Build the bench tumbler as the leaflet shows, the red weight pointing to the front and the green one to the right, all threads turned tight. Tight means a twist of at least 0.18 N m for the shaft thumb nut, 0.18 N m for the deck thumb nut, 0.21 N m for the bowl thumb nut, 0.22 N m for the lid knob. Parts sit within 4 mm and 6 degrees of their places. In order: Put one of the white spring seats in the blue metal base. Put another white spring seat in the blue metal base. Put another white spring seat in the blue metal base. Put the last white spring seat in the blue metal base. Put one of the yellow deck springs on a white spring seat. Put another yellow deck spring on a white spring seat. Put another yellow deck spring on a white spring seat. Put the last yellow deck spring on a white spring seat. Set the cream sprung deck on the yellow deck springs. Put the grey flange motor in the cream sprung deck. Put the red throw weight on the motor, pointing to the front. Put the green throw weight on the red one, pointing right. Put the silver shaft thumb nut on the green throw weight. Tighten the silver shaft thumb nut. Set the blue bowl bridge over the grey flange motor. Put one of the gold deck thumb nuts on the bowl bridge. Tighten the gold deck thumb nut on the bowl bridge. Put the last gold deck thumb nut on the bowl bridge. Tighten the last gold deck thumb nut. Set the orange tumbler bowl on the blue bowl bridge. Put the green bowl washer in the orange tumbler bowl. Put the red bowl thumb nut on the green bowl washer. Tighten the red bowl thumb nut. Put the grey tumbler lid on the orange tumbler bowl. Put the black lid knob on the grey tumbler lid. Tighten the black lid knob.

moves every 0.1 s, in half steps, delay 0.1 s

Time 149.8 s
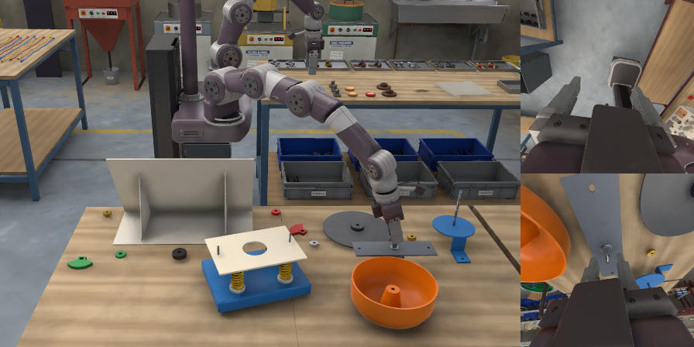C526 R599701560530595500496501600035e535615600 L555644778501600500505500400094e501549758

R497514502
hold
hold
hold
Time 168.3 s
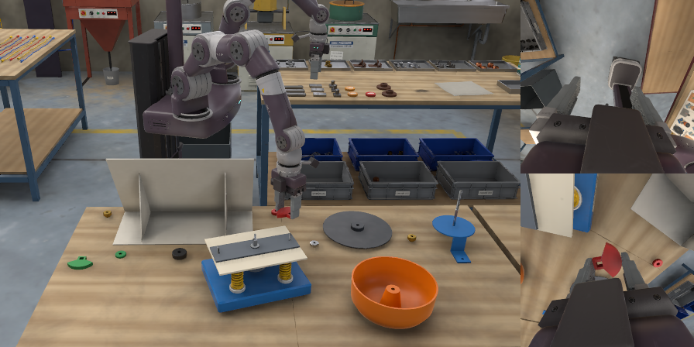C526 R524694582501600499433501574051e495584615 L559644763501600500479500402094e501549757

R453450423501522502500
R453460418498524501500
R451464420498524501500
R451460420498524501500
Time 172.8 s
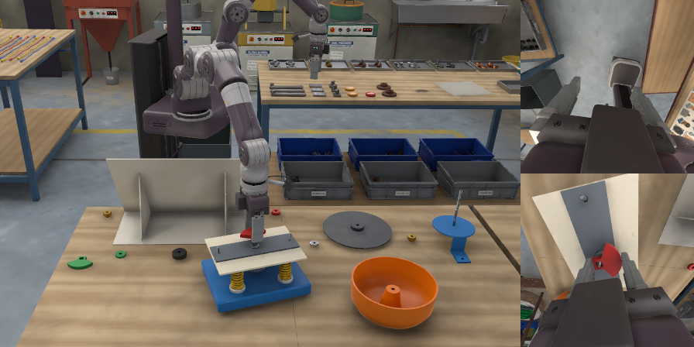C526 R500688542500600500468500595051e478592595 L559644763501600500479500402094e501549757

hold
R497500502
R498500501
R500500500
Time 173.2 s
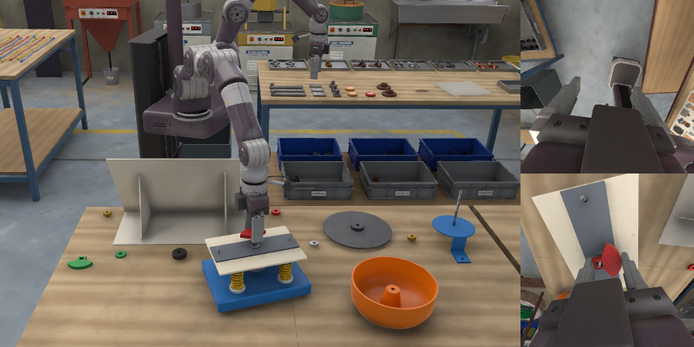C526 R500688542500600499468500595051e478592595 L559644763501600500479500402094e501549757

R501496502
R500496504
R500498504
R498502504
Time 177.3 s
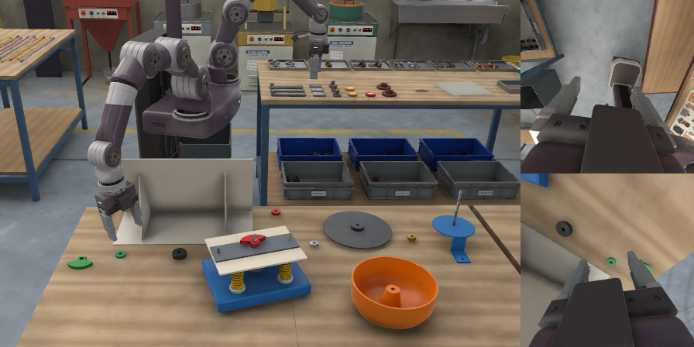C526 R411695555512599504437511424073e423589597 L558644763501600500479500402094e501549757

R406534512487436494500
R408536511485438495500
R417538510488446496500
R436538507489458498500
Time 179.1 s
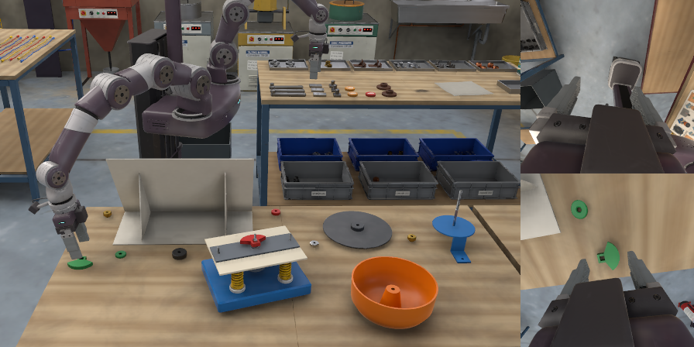C526 R380711558517599501505500400073e403611600 L558644763501600500479500402094e501549757

R500524500
R500548500
R500546500
R501532502498500501500
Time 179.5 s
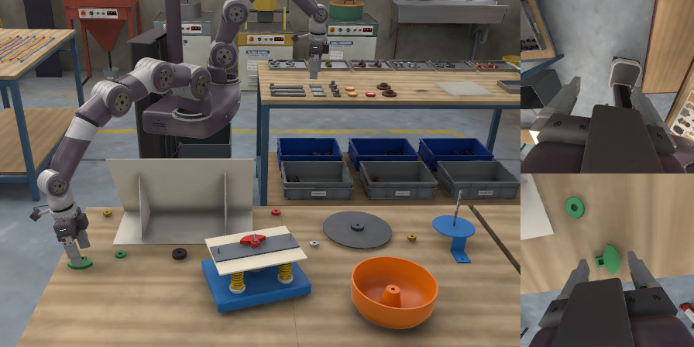C526 R379718558517599502505501400073e402616599 L558644763501600500479500402094e501549757

R501520502
R502512503
hold
R501500502
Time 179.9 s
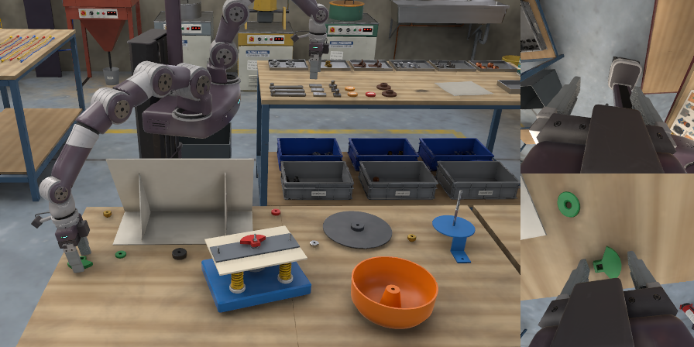C526 R380722558516599501505500400073e402621599 L558644763501600500479500402094e501549757

hold
hold
R501498502500500500460
R501498502500500500460
R501498502500500500460
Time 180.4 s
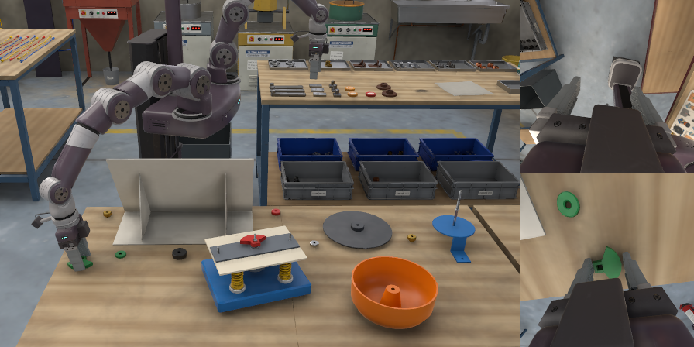C526 R380723558516599501505500400051e402621599 L558644763501600500479500402094e501549757

R501498502500500500490
R501494502500500500490
R509474499500502500490
R521452499501506502500
R544442495502514503500
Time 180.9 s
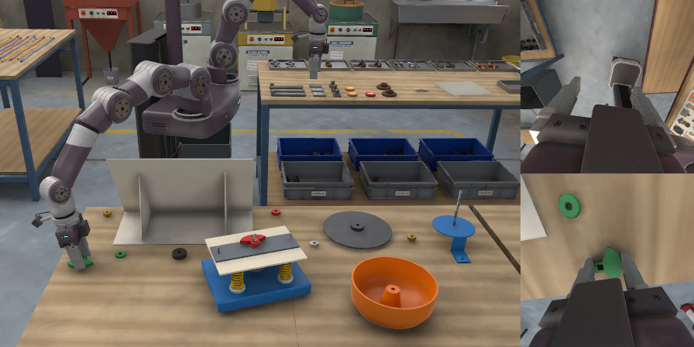C526 R380721558516599501505500400051e402619599 L558644763501600500479500402094e501549757

R570440491503522505500
R582442488504524507500
R587446488505526504500
R589448486503528505500
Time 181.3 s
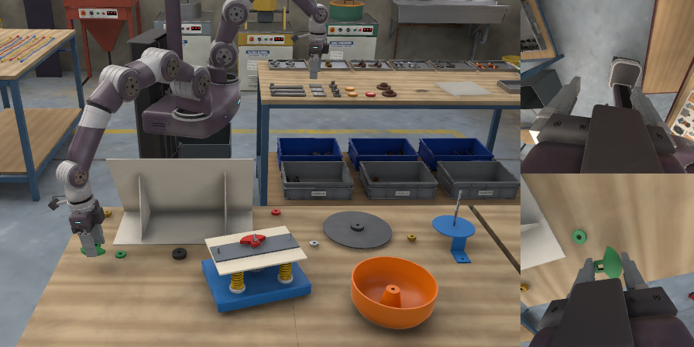C526 R393708555512599500490502400051e411603597 L558644763501600500479500402094e501549757

R589450486503528505500
R590452485502528503500
R590454485499528503500
R591456487499528503500
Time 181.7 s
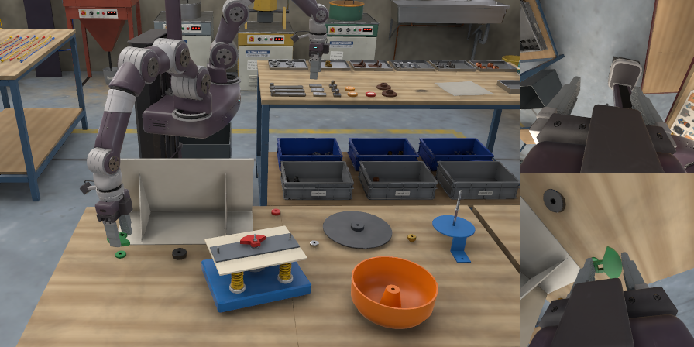C526 R413698552508600500469502405051e425590597 L558644763501600500479500402094e501549757

R593456486499528503500
R594458483498530504500
R594462483497530502500
R595464485497530499500
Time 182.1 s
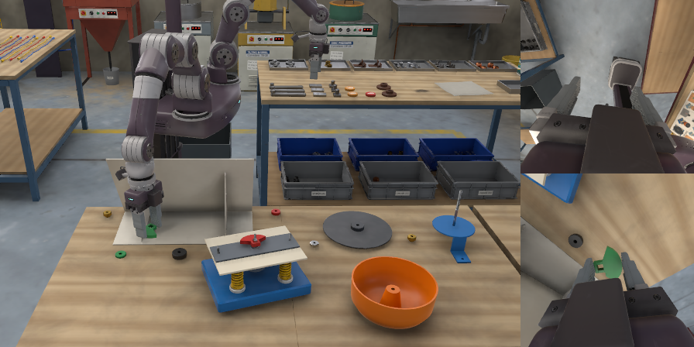C526 R433689548504600497449499414051e439582598 L559644763501600500479500402094e501549757

R595466485497530499500
R596468484494530499500
R596468484493530497500
R598470483495530496500
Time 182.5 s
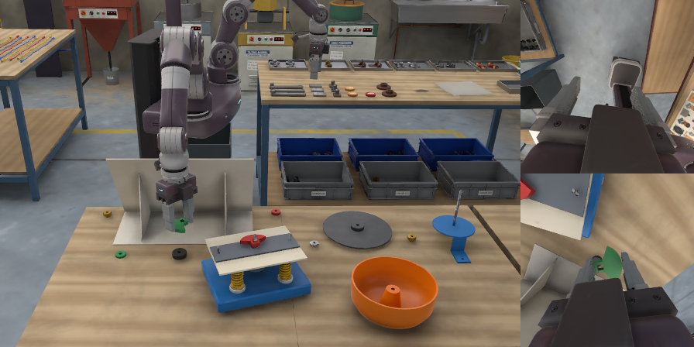C526 R455682544502600493430496428051e451578600 L559644763501600500479500402094e501549757

R598474483495530496500
R598478483494530494500
R598480483494530494500
R596484484494530494500
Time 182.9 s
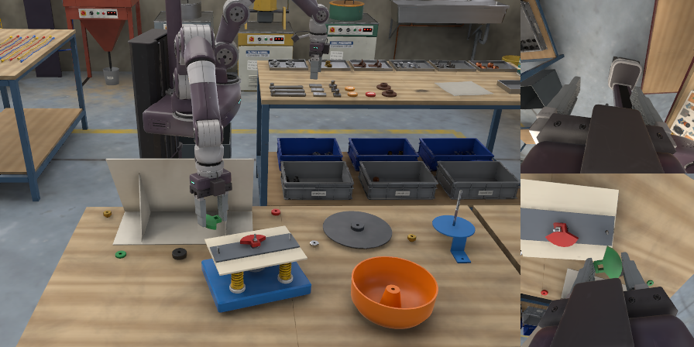C526 R476677540503599488416496447051e463577601 L559644763501600500479500402094e501549757

R589488486495528492500
R565500490496520493500
R541508493497512495500
R519510497498506497500
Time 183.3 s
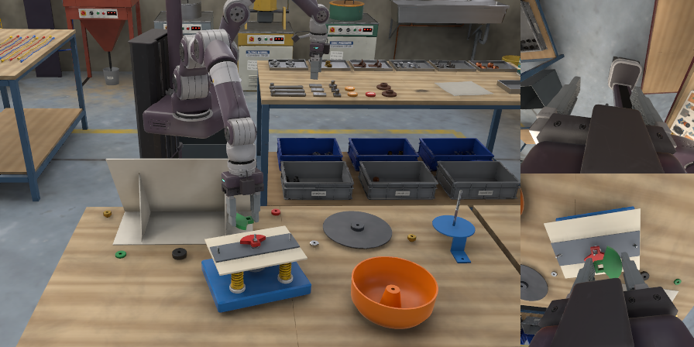C526 R495675537504599484406498465051e472581601 L559644763501600500479500402094e501549757

R507508500
R502504503
R501502502
hold
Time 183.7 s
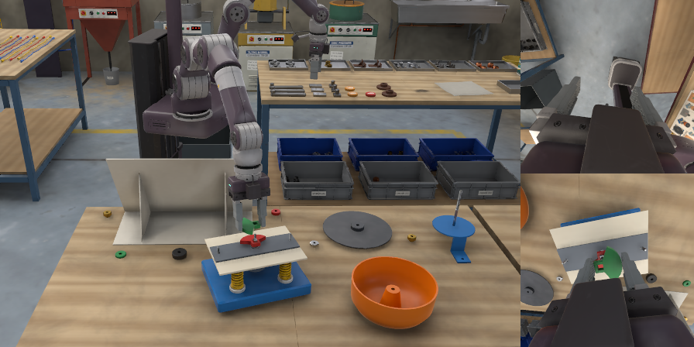C526 R498678536505598483406499467051e474583600 L559644763501600500479500402094e501549757

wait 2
R498496504
hold
R498496504
R496496505
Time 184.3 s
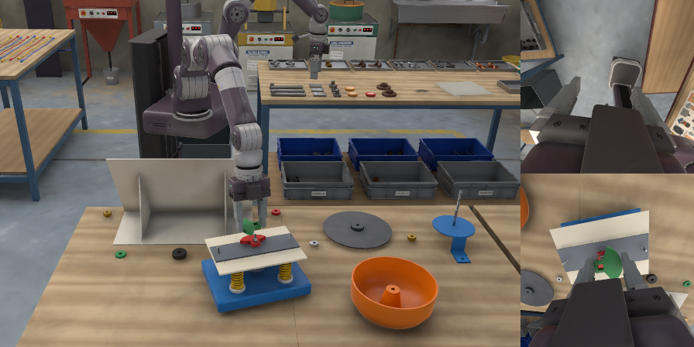C526 R499678536505598483406499467051e474583600 L559644763501600500479500402094e501549757

hold
hold
hold
R497512499499502498500
R497528499501504497500
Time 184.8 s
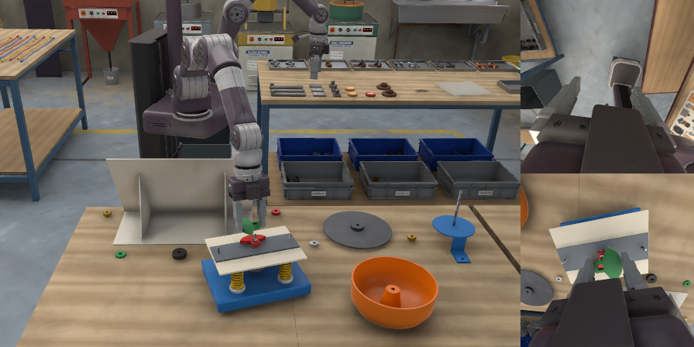C526 R498678537505598483406499467051e474583600 L559644763501600500479500402094e501549757

R497528499
R498520501
R499512503
R498506504
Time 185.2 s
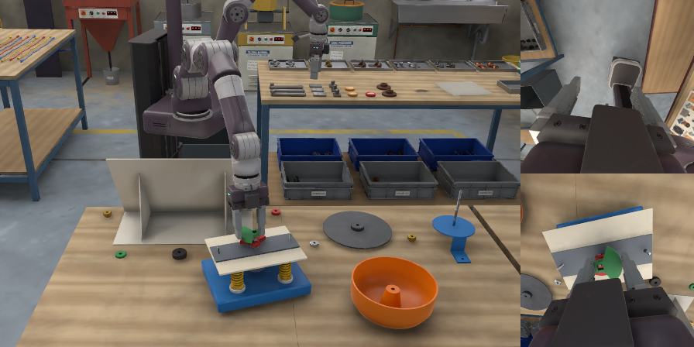C526 R498684536506598483405500469051e474587598 L559644762501600500479500402094e501549757

R498502504
hold
R499498503
hold
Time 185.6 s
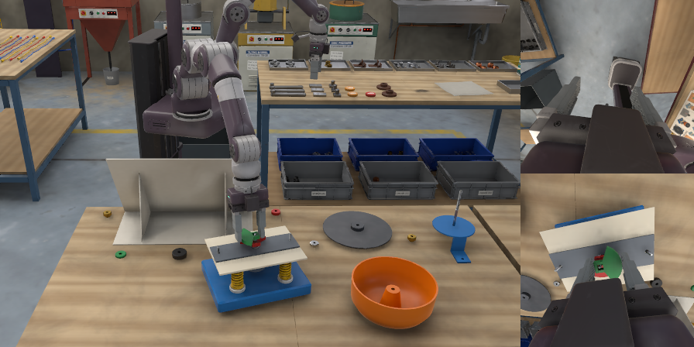C526 R498686536506598483405500469051e474588597 L559644763501600500479500402094e501549757

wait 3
R498500501500498500500
R500502500
R501504502
R499502503
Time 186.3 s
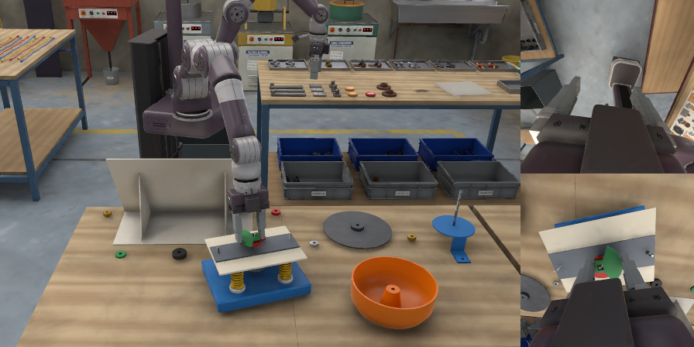C526 R498686536506598483405500468051e474589597 L559644763501600500479500402094e501549757

R498500504
hold
hold
R498498501
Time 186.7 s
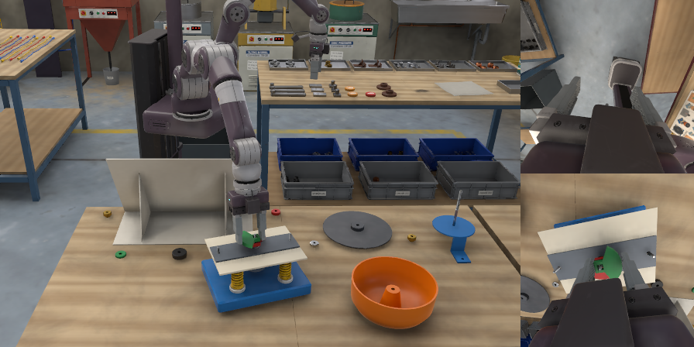C526 R498687536506598483405500468051e475589597 L559644763501600500479500402094e501549757

hold
hold
R500496504
R500498504
R499504503
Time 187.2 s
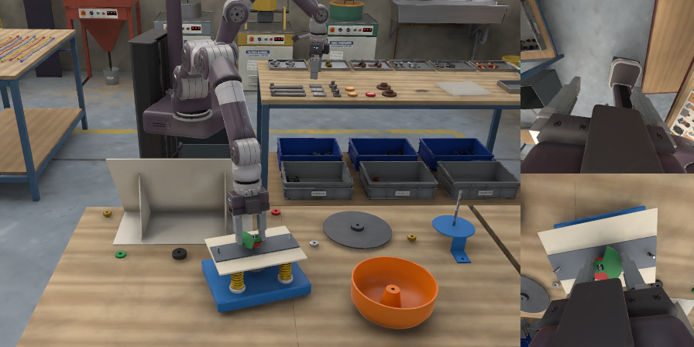C526 R499687536506598483405500468051e475589597 L559644763501600500479500402094e501549757

R497510502
hold
hold
hold
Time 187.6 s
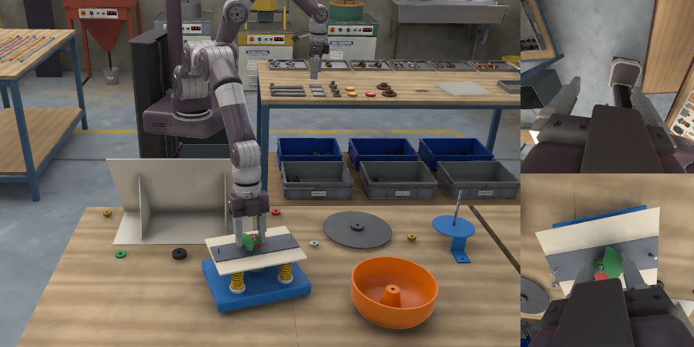C526 R498689536506598483405500468051e475590596 L559644763501600500479500402094e501549757

hold
R499500503500500500512
hold
hold
hold
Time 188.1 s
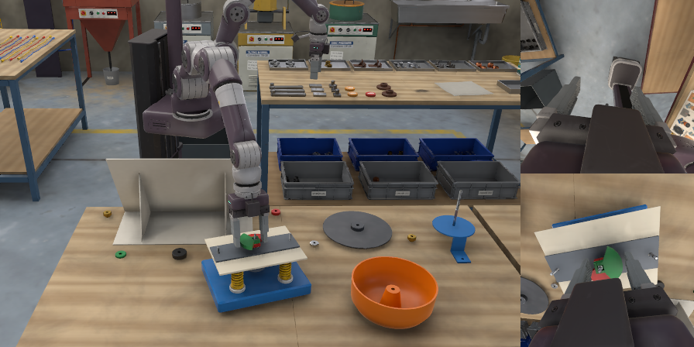C526 R498689536506598483405500468063e475590596 L559644763501600500479500402094e501549757

R499482503
R499460503
R506450510501500502484
R516454521503498501500
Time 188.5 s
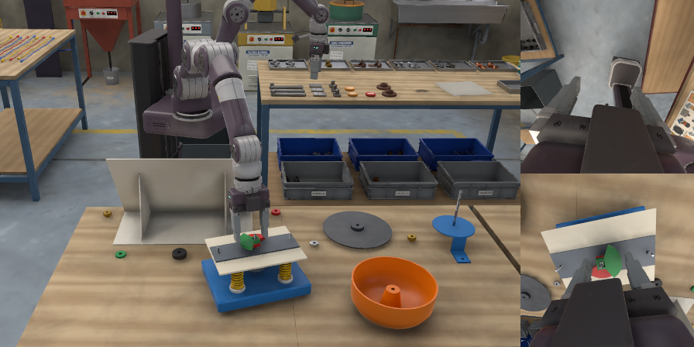C526 R499684536506598483405500468063e475588597 L559644763501600500479500402094e501549757

R532470536504498500500
R551488555506496501500
R563502566507496500500
R567512571507496500500
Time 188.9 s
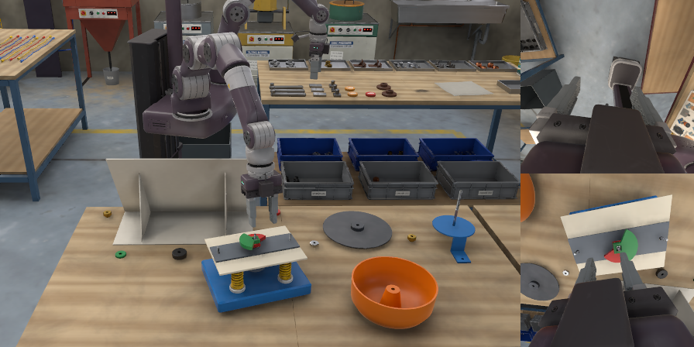C526 R508679545505599487406500466047e478583602 L559644763501600500479500402094e501549757

R567520571507496500500
R564526571508494502500
R563528569508494502500
R564528568507496503500
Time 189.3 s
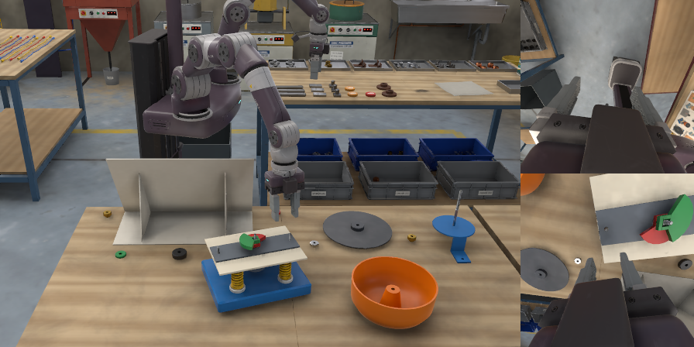C526 R523685561504600492407501462047e487584608 L559644763501600500479500402094e501549757

R562536567507496503500
R559548562506496501500
R553558557504496502500
R547566551504496502500
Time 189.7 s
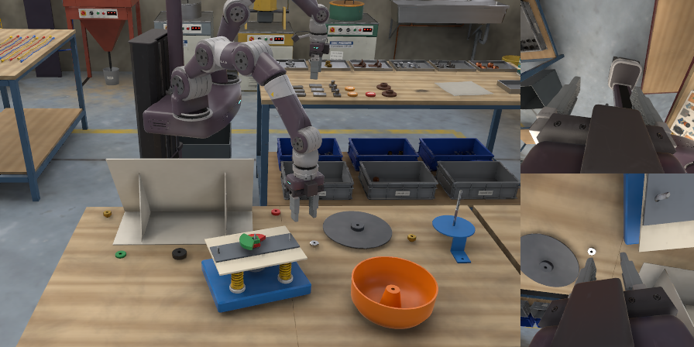C526 R537694575502600497408500460047e498590612 L559644763501600500479500402094e501549757

R538564542503498501500
R528554532503498501500
R515540519
R505526508
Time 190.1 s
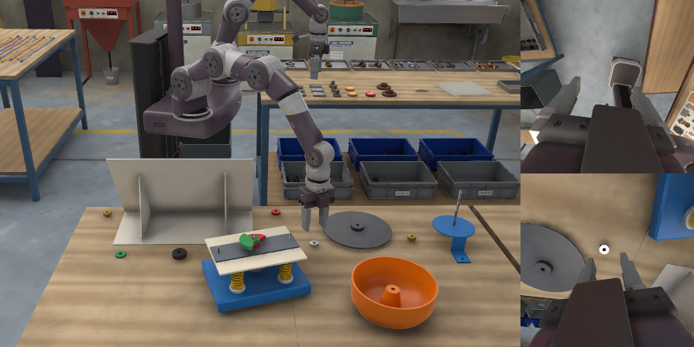C526 R545708583499600499409499458047e506601615 L559644763501600500479500402094e501549757

R502514503
R502508503
R499504503
hold
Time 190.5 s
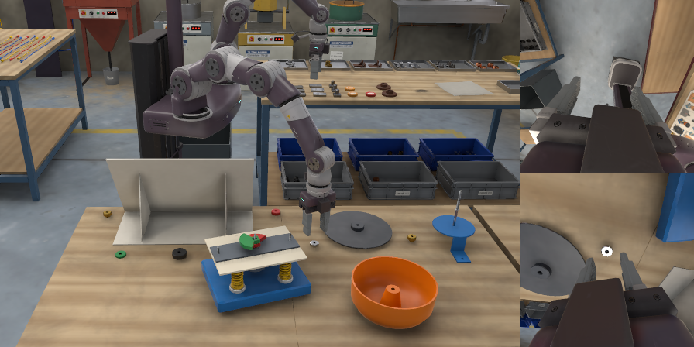C526 R546711584500600499409500458047e508605615 L559644763501600500479500402094e501549757

R498498501
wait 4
R499498498
hold
hold
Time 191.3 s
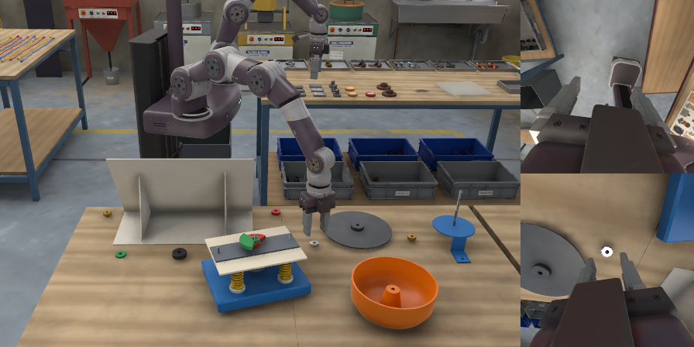C526 R546711584500600499409500458047e508605615 L559644763501600500479500402094e501549757

hold
R498524501
R500548500
R502546499
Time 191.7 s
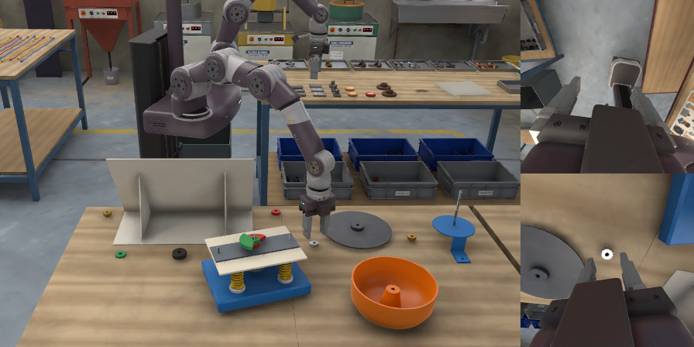C526 R546715584500600499409500458047e508607615 L559644763501600500479500402094e501549757

R500532500
R498520501
R497510502
R497504502
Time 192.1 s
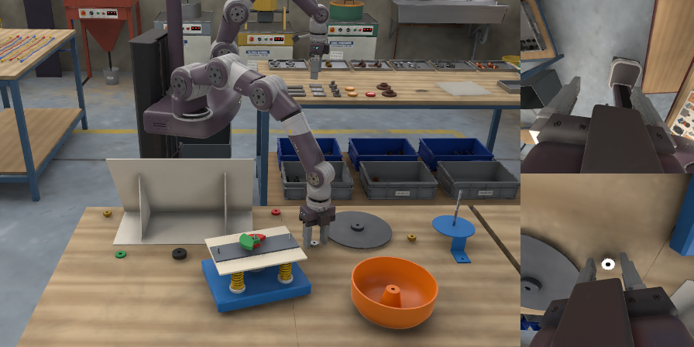C526 R547722583500600499409500458047e509615614 L559644763501600500479500402094e501549757

hold
hold
hold
R498498501500500500460
R498498501500500500460
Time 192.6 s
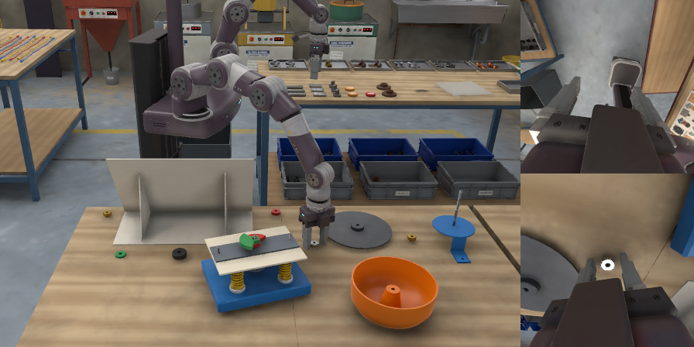C526 R547723583500600499409500458047e509615614 L559644763501600500479500402094e501549757

R498498501500500500464
hold
R493484504
R486460511
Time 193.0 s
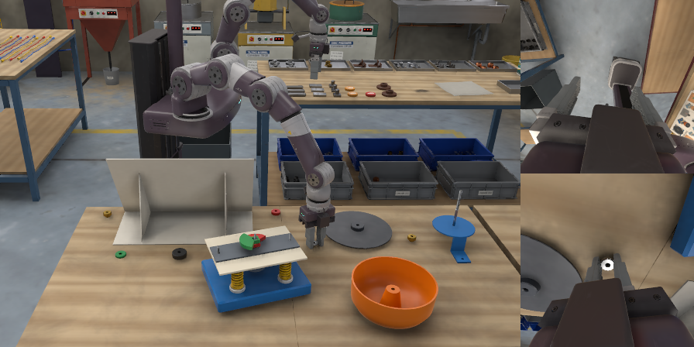C526 R546723583500600499409500458025e509616614 L559644763501600500479500402094e501549757

R475448521
R463450531
R458464531
R467482526
